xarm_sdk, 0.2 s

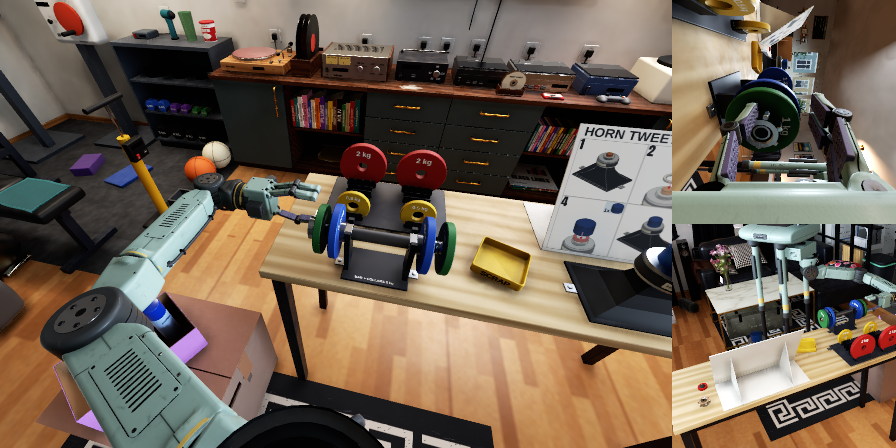R 712 -117 935, -50 -86 0, 2 -1 100, 66. Base. Camera 235 -25 1350, 69 -21 -70, -30 -96 0
arm.set_servo_cartesian([712.2, -117.0, 934.5, 90.0, 1.2, -30.1])
arm.set_gripper_position(467)
base.move(0.0, 0.0, 0.0)

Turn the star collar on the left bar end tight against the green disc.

arm.set_servo_cartesian([703.8, -113.7, 964.9, 89.9, 1.1, -29.9])
arm.set_gripper_position(466)
base.move(-0.1, -0.1, 0.0)
